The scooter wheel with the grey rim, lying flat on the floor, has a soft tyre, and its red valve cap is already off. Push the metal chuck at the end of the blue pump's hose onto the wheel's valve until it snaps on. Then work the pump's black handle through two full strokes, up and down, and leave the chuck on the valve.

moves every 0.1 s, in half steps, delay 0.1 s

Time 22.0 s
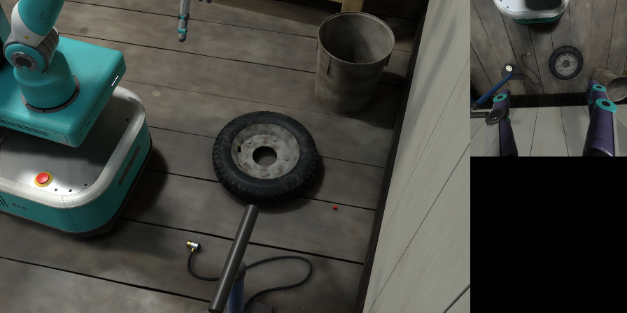C555 R477689472500600500531500595106t500437622i510562623m490562623e416657479

hold
R500506500
R500520500e500518500
R500534500e500536500
R500548500e498544501
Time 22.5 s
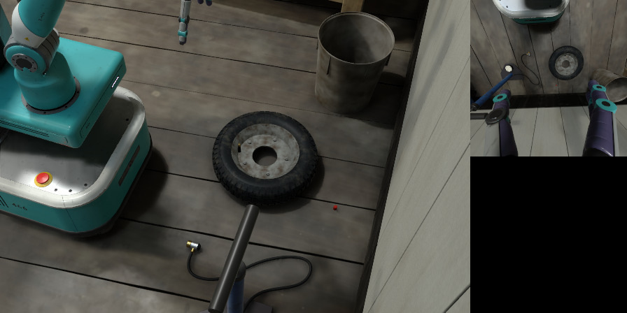C555 R477693472500600500531500595106t500437622i510562623m490562623e416660479

R500552500e496540499
R500548500e496540501
R500536500e500542500
R500524500e506542500
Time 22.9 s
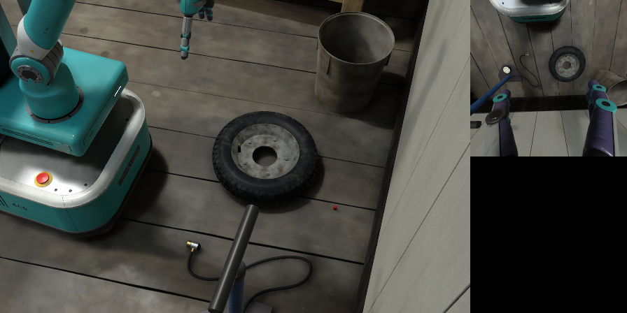C555 R477702472500600500531500595106t500437622i510562623m490562623e416667479

hold
hold
hold
hold
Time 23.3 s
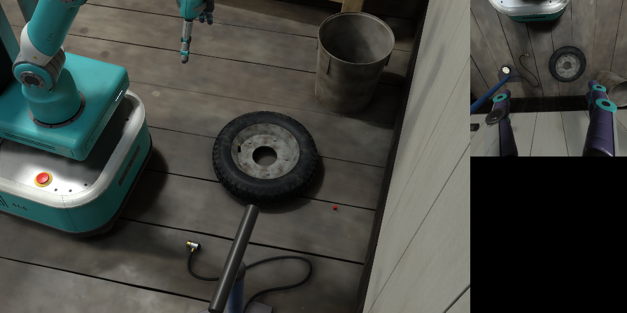C555 R477704472500600500531500595106t500437622i510562623m490562623e416672479

hold
R502512495499506503500t500507500i500493500m500493500
R504526488498514507500t500512500i500488500m500488500
R508544482497524510500t500511500i500489500m500489500
R511558477494532513500t500509499i500490499m500490499
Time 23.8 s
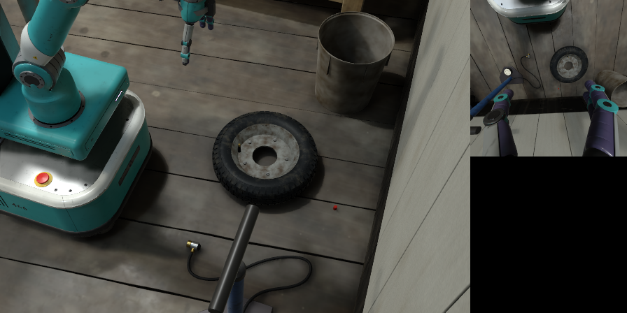C555 R478707471498600499535501594098t500443623i510555624m490555624e417673479

R514570474493540515500t500507499i500490499m500490499
R515580469491546516500t500506500i500489500m500489500
R514584467488548515500t500506500i500488500m500488500
R514586467486546514500t500507500i500488500m500488500
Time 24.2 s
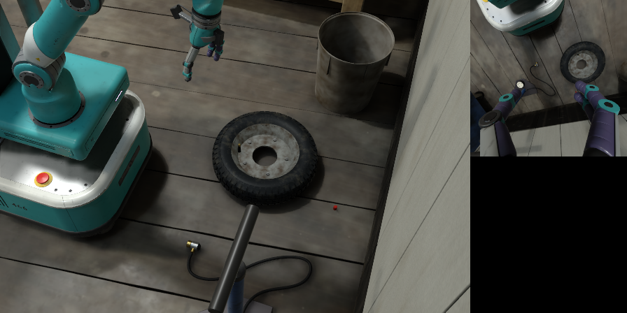C555 R480721465486599497559511580075t500453622i510543623m490543623e424677477

R512586468485546512500t500508500i500488500m500488500
R512586468484548510500t500508500i500495500m500495500
R510586469484548508500t500508500i500495500m500495500
R510586469481546507500t500508500
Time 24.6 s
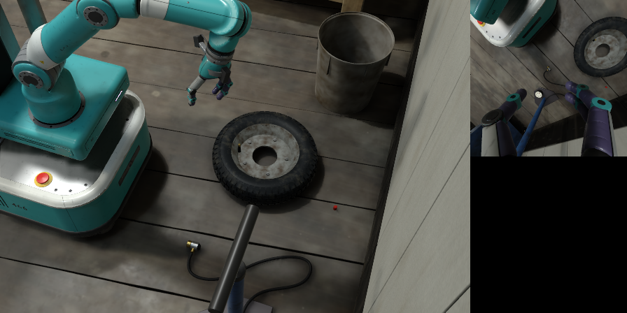C555 R483740458475597493581525553054t500462622i510530623m490530623e432684474

R508586469480546505500t500500499i500499500m500499500
R507586472480548503500t500506499i500493499m500493499
R505586473479548501500t500503500i500499500m500499500
R504584471479546501500t500505500
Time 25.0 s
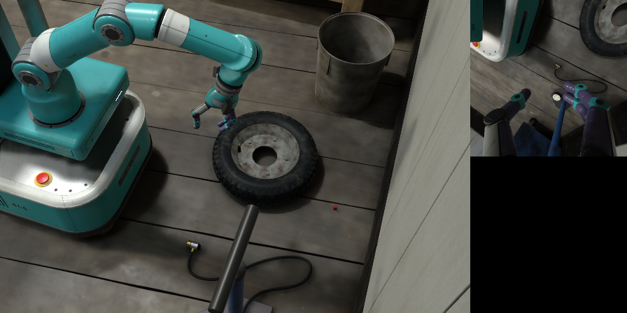C555 R484759452468594490592534518045t500467622i510527623m490527623e439693471

R504584471478546499500t500505500i500497500m500497500
R503584473478546497500t500502500i500501500m500501500
R501582474480546497500
R499580475479546495500
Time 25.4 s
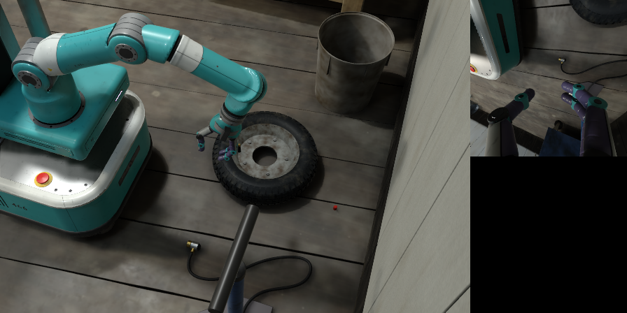C555 R485777446463592487592534480037t500473622i510525623m490525623e445703468

R498580475478546493500
R496580478478546493500
R496578478478546493500
R494578479478546491500
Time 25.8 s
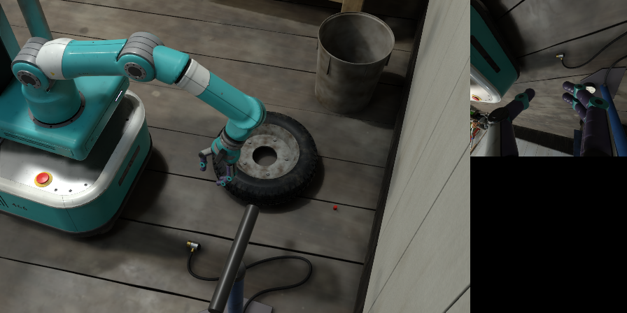C555 R484794441462591486580525446039t500473622i510527623m490527623e449714464

R493576479478546491500
R493574479480546490500
R491574480480546490500
R489572481479546488500
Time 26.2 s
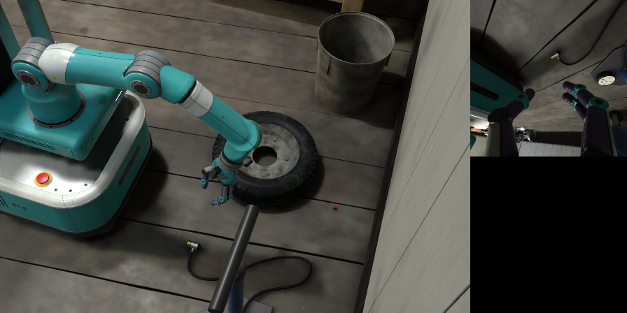C555 R483811436462591485557510419039t500473622i510527623m490527623e450724461

R488570483479546488500
R488570483481546488500
R488570483481544488500
R486568484481546488500
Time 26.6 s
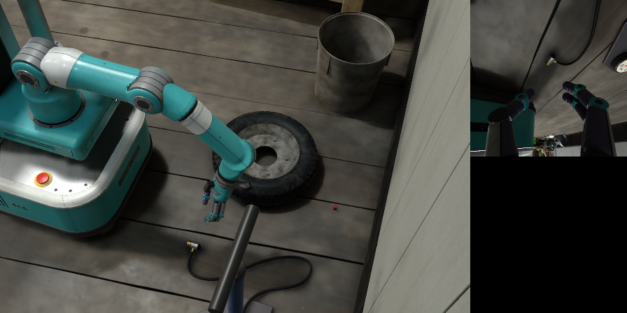C555 R480828432464592484523492403039t500473622i510527623m490527623e451737458

R485566486483546487500
R483564487485544486500
R483556489485540486500
R486546490486536490500
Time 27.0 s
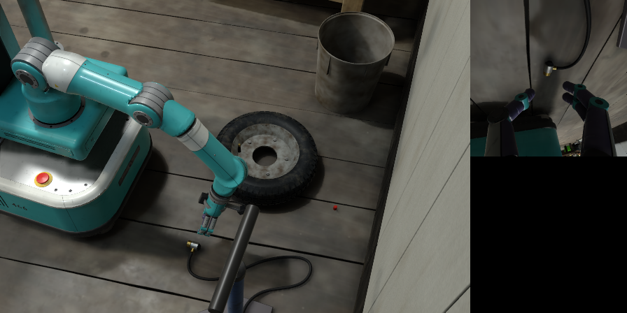C555 R477840429467593484493481402039t500473622i510527623m490527623e450744456

R491534493491526493500
R494524496494516494500
R497512499497508497500
hold
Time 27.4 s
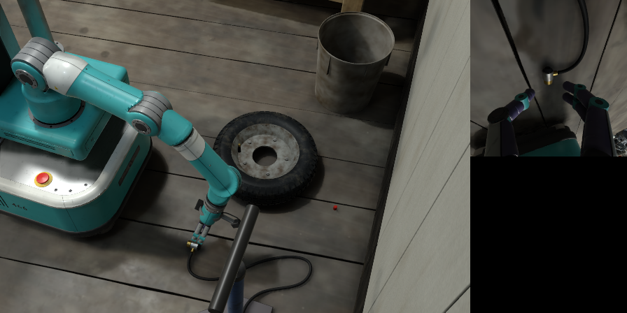C555 R475848428469594484472474408039t500473622i510527623m490527623e448749455

hold
hold
R495514498
R492532494499502498500
R487548492
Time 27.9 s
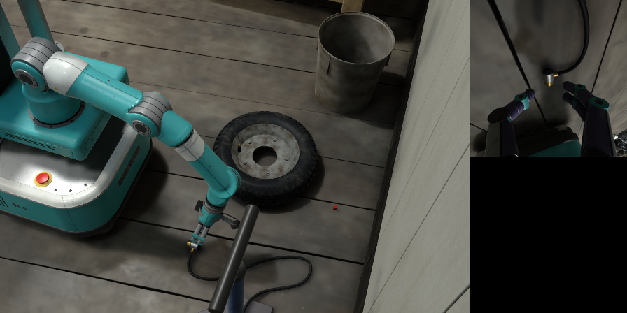C555 R474850428469594484471474408039t500473622i510527623m490527623e448751455

R484556491
R487550492
R489538493
R494520496
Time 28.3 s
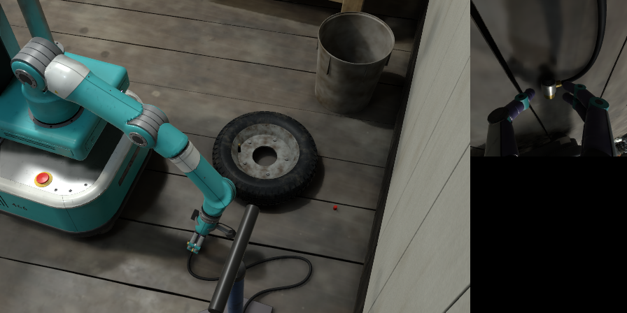C555 R471860426469594484469474408039t500473622i510527623m490527623e445762454

hold
hold
Rt500504500i500496500m500496500
Ri500495500m500495500
Rt500504500
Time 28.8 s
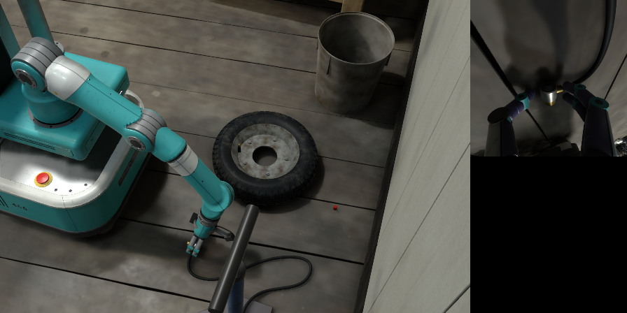C555 R470863425469594484470474408038t500474622i510526623m490526623e443765454

Rt500504500i500495500m500495500
Rt500504500i500495500m500495500
Rt500504500i500495500m500495500
Rt500504500i500495500m500495500
